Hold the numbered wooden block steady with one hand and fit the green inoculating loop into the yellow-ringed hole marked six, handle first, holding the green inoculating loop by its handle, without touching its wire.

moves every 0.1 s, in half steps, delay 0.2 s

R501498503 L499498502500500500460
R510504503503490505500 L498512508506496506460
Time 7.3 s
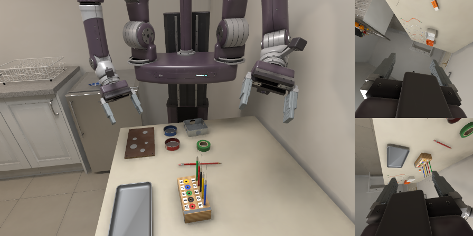C531 R453588402542574447580498560094e437477442 L550557349467550420594524476094e562468429

R523510506505476510500 L494534517515490513460
R540520507508460520500 L489558526526484523460
R551526510512444527500 L483574534536480531463
R556530510510436533500 L479582537541476536500
R554530509508434534500 L480582536543474537500
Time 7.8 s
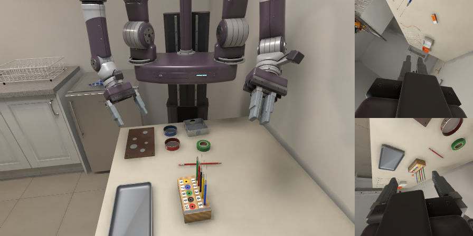C531 R459591403544580460565502576094e440477439 L548566353467557425591539489012e562470426

R552530508503432537500 L480578536543476537500
R548528507501432536500 L478572535543476537500
R547528505496432537500 L478566535543476537500
R544528502494432538500 L477562532543476537500
R542528499490432537500 L477558531543474537500
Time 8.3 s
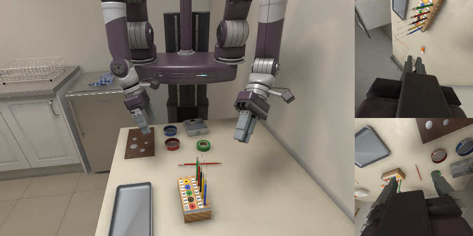C531 R473600404530595489506510599094e456477429 L542587362460570441571564529012e562478414

R542528495486434536500 L479554527543474537500
R540530492482434536500 L479548525543476537500
R542528488480434536500 L478544522543476537500
R541528484479434533500 L477538520543474537500
R540530481475436532500 L477534518543474537500
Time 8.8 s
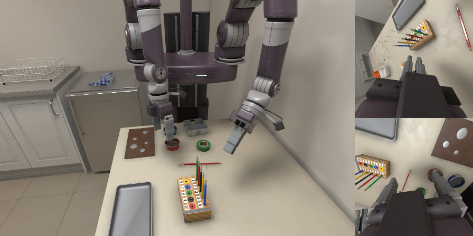C531 R485608402501599487443511581094e476482426 L536602369446574459537564568012e565490402

R541530478469436530500 L478530516543474537500
R540530475466436527500 L479526512543476537500
R539532471463438522500 L478520510542476539500
R538536466462438519500 L479516508542474539500
R533534462462446513500 L482512505538476533500
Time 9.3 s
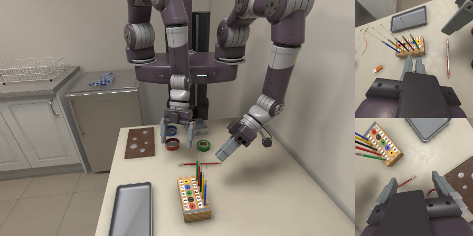C531 R496617395489590459405503531094e493494430 L531611372429565473499538593012e569503394

R526530466465456503500 L484508503533480528500
R518522472472468497500 L487504502524486523500
R509516480478478495500 L489500501518488516500
R502512486487486496500 L493500502511492510500
R498506493492492498500 L495500503506496506500
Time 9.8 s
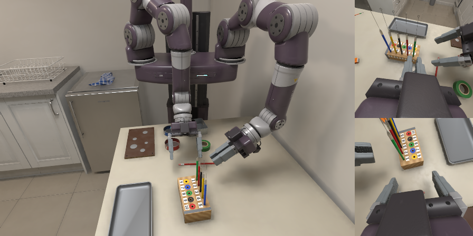C531 R504625386506573432400499490094e497512432 L527614373418552476476506597012e573514390

R497502497
R496500501498500499500
R497498501
hold
hold
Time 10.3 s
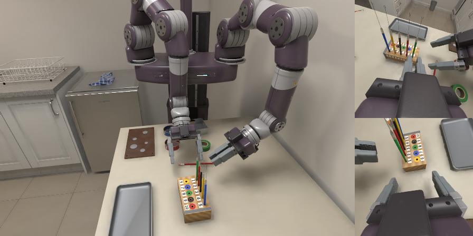C531 R505626385510570429401500485094e495517431 L526614373417550476473500596012e573516390

hold
hold
R495498503 L497496503
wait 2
R498500499 L497500503
R497508489499500497500 L485506499
R497518476 L470512495502498501500
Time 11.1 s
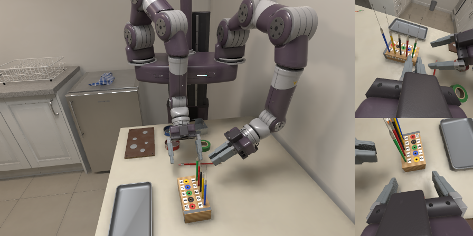C531 R504626385510570429401500485094e495517431 L526614373417550476473500596012e573516390

R497524470498500499500 L463514492
R499526470498500499500 L465512493
R501526471 L466506493
R503526472 L466502493
R502524473 L468500494
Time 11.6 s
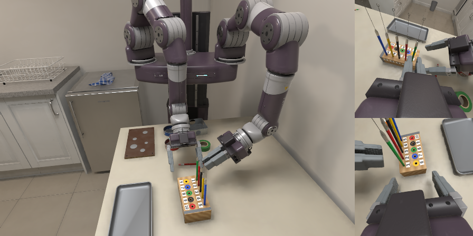C531 R504630379511569428401500485094e494523427 L520617371417550476472499596012e567519388

R500520479 L474500496
R501514485 L482500498
R501508492 L487500500
L494498500
hold
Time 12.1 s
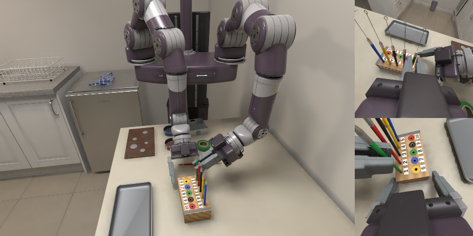C531 R505637372511569428401501485094e493529423 L512618369417550476472499596012e560520387

hold
R499500502
hold
hold
R499498502500500500476 L497498503500500500488
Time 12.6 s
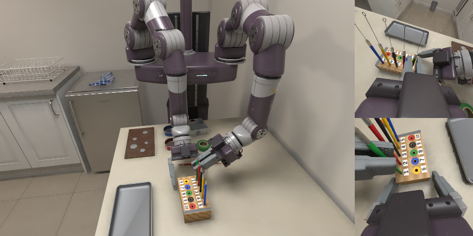C531 R505638371511569428401501485094e493530423 L511618368417550476472499596012e559520387

hold
L499498502
hold
hold
hold
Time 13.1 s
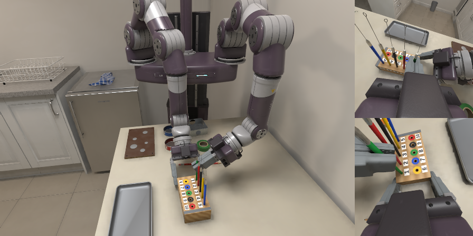C531 R505638371511569428401500485080e493530423 L511618368417550476472499596005e559520387

hold
hold
hold
hold
L499490504
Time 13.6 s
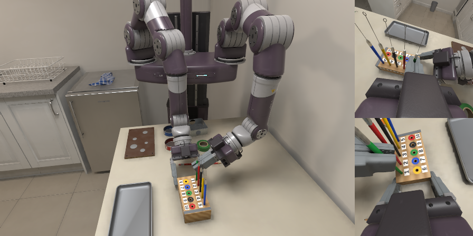C531 R505638371511569428401500485080e493530423 L511618368417550476472499596005e559520387

L499480504
L499470504
R499498502 L499462504
L499458504
L497460503
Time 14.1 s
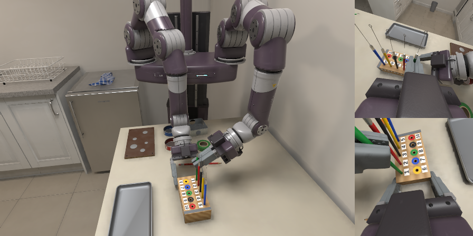C531 R505638371511569428401500485080e493530423 L511613368417550476472500596005e559516388

L493466502
L488474498
L475486498
L465496497
L463504496
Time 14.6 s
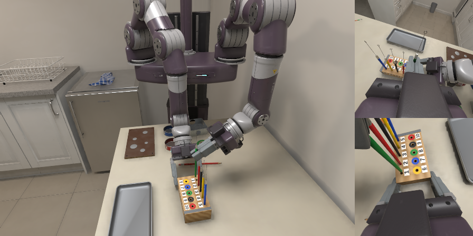C531 R505638371511569429401500485080e493530423 L510605368417550476472499596005e558508389

L467508498
L479510500
L491508501
L497504503
hold
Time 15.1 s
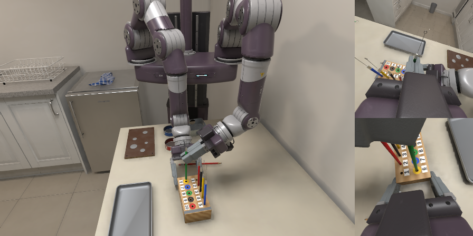C531 R505638371511569429401500485080e493530423 L502607367417550476472499596005e551509389

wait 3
L500500500
L502502501
L502504501
L499506502
L497508501
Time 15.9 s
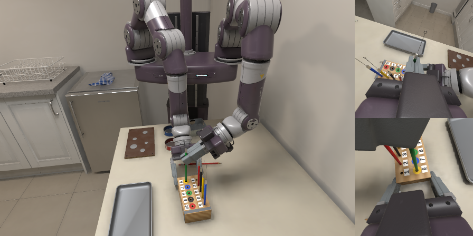C531 R505638371511569429401500485080e493530423 L503608367417550476472499596005e551510389

L499508504
L499504504
hold
hold
L499506502
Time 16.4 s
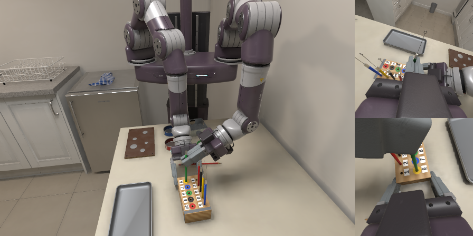C531 R505638371511569429401500485080e493530423 L503610367417550476472499596005e551513388

L499514502
L499518502
L499520502
L499522502
L499520502
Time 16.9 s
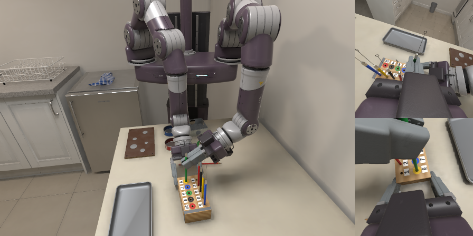C531 R505638371511569429401500485080e493530423 L503613367417550476472499596005e551515388

L499518502
L499512502
L499506502
hold
hold
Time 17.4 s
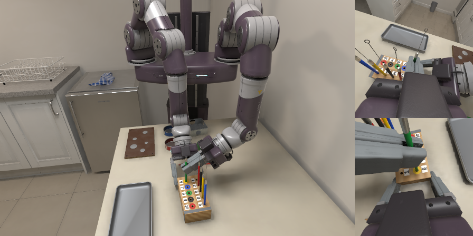C531 R505638371511569429401500485080e493530423 L503618367417550476472499596005e551520387

L497502501
L497506501
hold
hold
L497506501500500500510
L497506501500500500507
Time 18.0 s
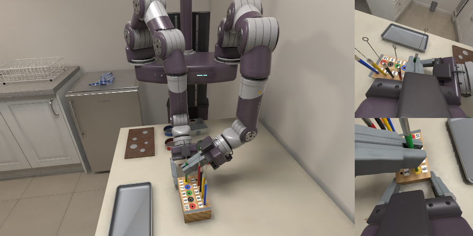C531 R505638371511569429401500485080e493530423 L503618367417550476472499596005e551521387

hold
hold
L503496505
L510492508
L524490510
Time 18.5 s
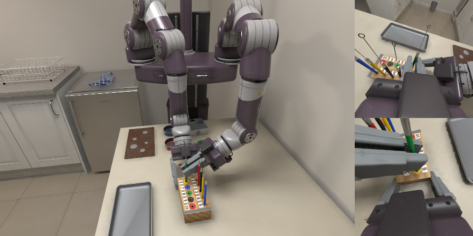C531 R505638371511569429401500485080e493530423 L502620366417550476472499596012e551522387

L544488514
L561486518
L579482523
L586478526
L582474527500500500500
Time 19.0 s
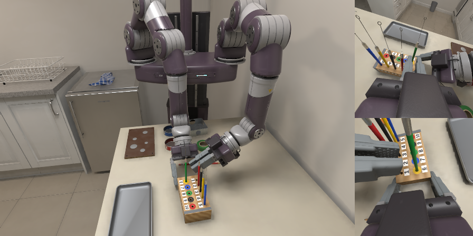C531 R505638371511569429401500485080e493530423 L510618369417550476472499596012e559519387

L568472522
L538482512
L511492506
hold
hold
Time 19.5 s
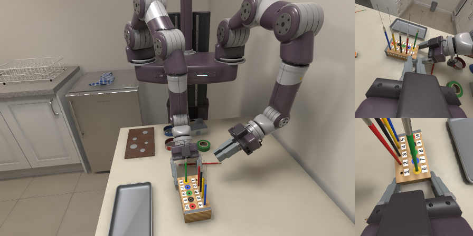C531 R506638371511569429401500485080e493530423 L530612375417550475471499596012e577514392

R499498502498500499514 L503494503500500500540
R499494504 L509488505500500500540
R498484514 L513484506500500500540
R495468528 L513482506500500500540
R492452544 L515480507500500500539
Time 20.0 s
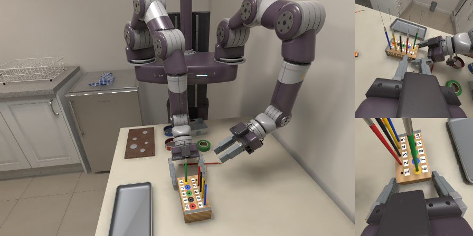C531 R506638371511569428401500485094e493530423 L531611375417550476472499596032e578513392

R489442553 L515480507
R489442553 L511484506
R491450546 L507488504
R493466529 L503492503
R495482515 L501494503
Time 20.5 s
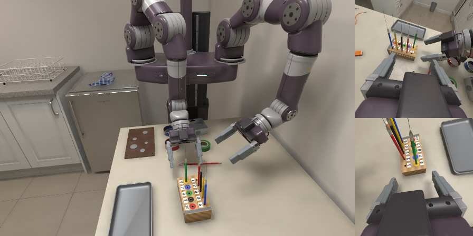C531 R504626382511569428401501485094e494517429 L535606376417550476472499596094e582508395

R498492508
hold
hold
hold
hold
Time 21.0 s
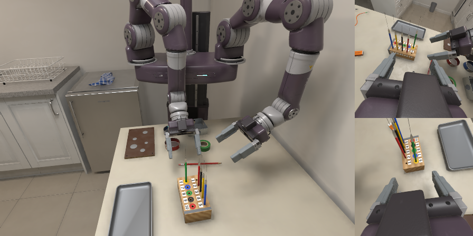C531 R503621386511569428401500485094e494512432 L536605377417550476472499596094e582507395

hold
hold
hold
hold
hold
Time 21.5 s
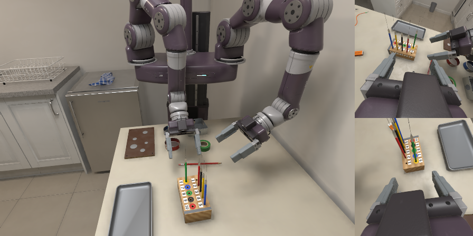C531 R503621386511569428401500485094e494512432 L536605377417550476472499596094e582507395

hold
hold
hold
hold
hold
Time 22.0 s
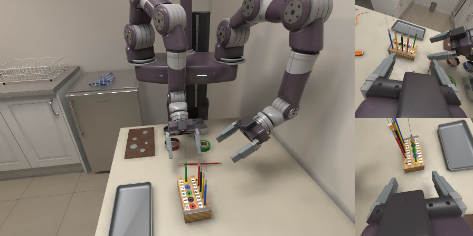C531 R503621386511569428401500485094e494512432 L536605377417550476472499596094e582507395

done
